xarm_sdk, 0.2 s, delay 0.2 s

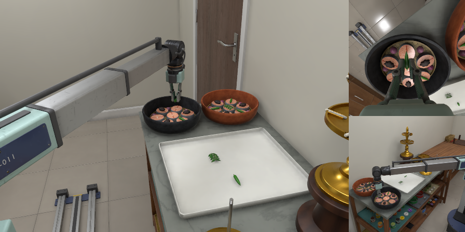R 831 -622 89, 0 0 -100, -50 -87 0, 10. Base. Camera -326 -384 647, 86 -17 -48, -21 -98 -3
arm.set_servo_cartesian([831.2, -622.2, 88.5, -179.9, 0.0, -29.9])
arm.set_gripper_position(92)
base.move(0.0, 0.0, 0.0)

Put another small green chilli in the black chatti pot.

arm.set_servo_cartesian([831.4, -622.0, 52.5, -179.9, 0.0, -29.9])
arm.set_gripper_position(83)
base.move(-0.1, 0.0, 0.0)
